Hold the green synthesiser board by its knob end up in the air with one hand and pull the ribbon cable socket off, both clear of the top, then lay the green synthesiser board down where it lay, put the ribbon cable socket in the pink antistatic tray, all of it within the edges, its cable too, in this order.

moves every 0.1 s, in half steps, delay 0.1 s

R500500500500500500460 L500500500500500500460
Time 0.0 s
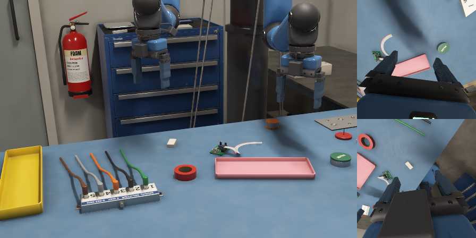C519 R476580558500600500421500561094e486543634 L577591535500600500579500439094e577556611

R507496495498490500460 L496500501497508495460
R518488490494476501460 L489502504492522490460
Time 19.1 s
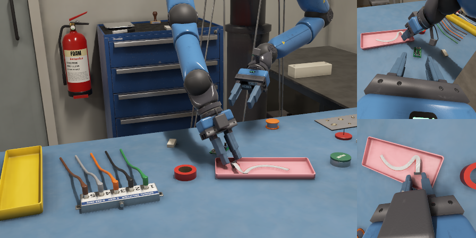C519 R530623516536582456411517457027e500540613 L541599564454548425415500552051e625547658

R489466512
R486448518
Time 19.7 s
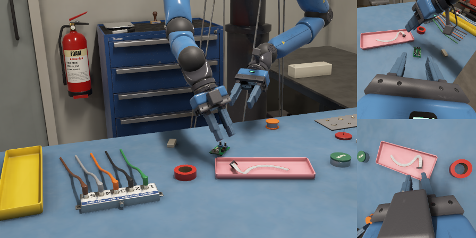C519 R526606521536582456411516457027e497553625 L541599564454548425415500552051e625547658

R494456507
R497474504
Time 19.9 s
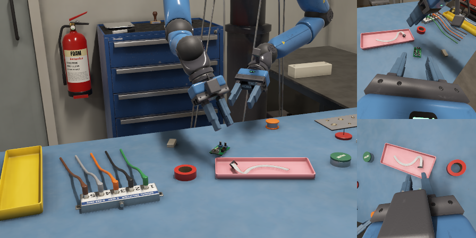C519 R525600522536582456411516457027e497554627 L541599564454548425415500552051e625547658

hold
hold
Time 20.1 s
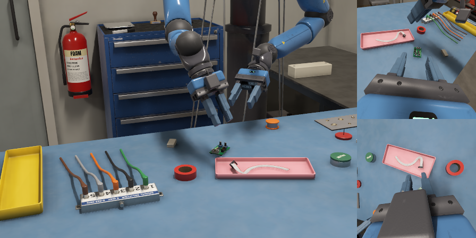C519 R525598522536582456411516457027e497554627 L541599564454548425415500552051e625547658

hold
hold
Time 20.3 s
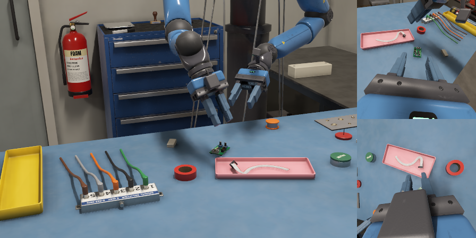C519 R525598522536582456411517457027e497554627 L541599564454548425415500552051e625547658

hold
hold
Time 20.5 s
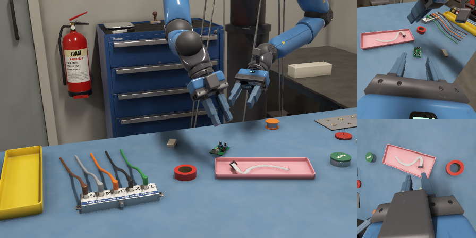C519 R525598522536582456411517457027e497554627 L541599564454548425415500552051e625547658

hold
hold
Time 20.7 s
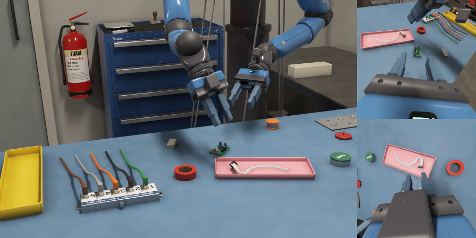C519 R525598522536582456411517457027e497554627 L541599564454548425415500552051e625547658

hold
hold
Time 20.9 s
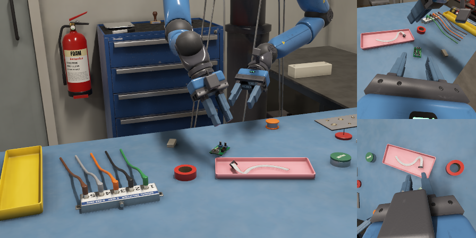C519 R525598522536582456411517457027e497554627 L541599564454548425415500552051e625547658

done
